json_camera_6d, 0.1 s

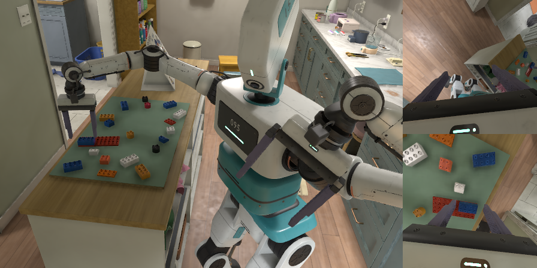R -467 1 1258, -5 85 53, -99 4 -14, 81. L 136 125 651, -47 71 53, -72 -65 25, 128. Base. Camera 770, 4 -84 -53
{"right": {"position": [-0.467, 0.001, 1.258], "rotation": [0.140, 0.529, -0.837, -0.989, 0.036, -0.143], "gripper": 0.081}, "left": {"position": [0.136, 0.125, 0.651], "rotation": [-0.519, 0.265, -0.812, -0.717, -0.653, 0.245], "gripper": 0.128}, "base": [0.000, 0.000, 0.000]}

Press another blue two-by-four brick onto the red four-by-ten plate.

{"right": {"position": [-0.469, 0.026, 1.217], "rotation": [0.234, 0.525, -0.818, -0.971, 0.094, -0.218], "gripper": 0.081}, "left": {"position": [0.136, 0.126, 0.651], "rotation": [-0.519, 0.265, -0.812, -0.717, -0.653, 0.245], "gripper": 0.128}, "base": [0.000, 0.000, 0.000]}
